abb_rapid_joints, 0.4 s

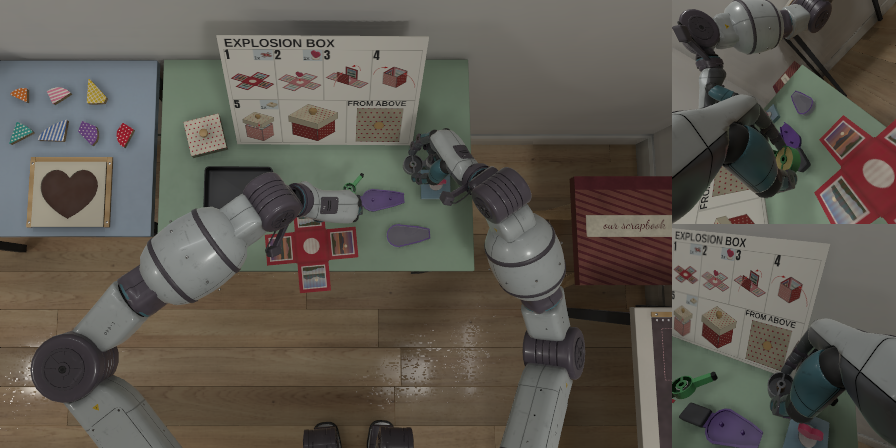R joints 87 30 -26 97 -127 83 -140, 870 -129 98, -3 46 -89, 100 7 0, 23, tips 21 28 153, 23 85 155, 9 56 79. L joints 132 43 -93 99 110 -53 -49, 781 49 97, 26 -2 -97, 7 100 -1, 20, tips 21 -31 153, 22 -87 155, 8 -56 79. Torso joints 270. Base. Camera 592 54 1317, 12 0 -99, -2 -100 0
T_ROB_R: MoveAbsJ [86.6,29.7,-25.8,97.3,-127.1,83.2,-140.4], vmax, fine, tool0;
T_ROB_R: g_MoveTo 22.5;
T_ROB_R: Set_thumb [21.2,27.7,153.5];
T_ROB_R: Set_index [22.5,85.4,155.1];
T_ROB_R: Set_middle [8.7,55.9,79.4];
T_ROB_L: MoveAbsJ [132.5,43.1,-93.3,98.8,109.9,-52.8,-48.5], vmax, fine, tool0;
T_ROB_L: g_MoveTo 20.4;
T_ROB_L: Set_thumb [21.4,-30.7,153.2];
T_ROB_L: Set_index [22.2,-87.2,154.6];
T_ROB_L: Set_middle [8.5,-55.9,78.7];
Set_torso [270.5];
Set_base [0.0,0.0,0.0];

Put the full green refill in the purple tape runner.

T_ROB_R: MoveAbsJ [86.7,29.7,-25.8,97.4,-127.1,83.2,-140.4], vmax, fine, tool0;
T_ROB_R: g_MoveTo 7.5;
T_ROB_R: Set_thumb [22.0,34.7,152.4];
T_ROB_R: Set_index [23.5,77.8,153.9];
T_ROB_R: Set_middle [8.7,55.9,79.5];
T_ROB_L: MoveAbsJ [128.3,37.2,-88.4,90.5,118.3,-62.1,-69.2], vmax, fine, tool0;
T_ROB_L: g_MoveTo 5.4;
T_ROB_L: Set_thumb [22.5,-46.3,150.0];
T_ROB_L: Set_index [24.3,-71.4,151.4];
T_ROB_L: Set_middle [8.5,-55.9,78.6];
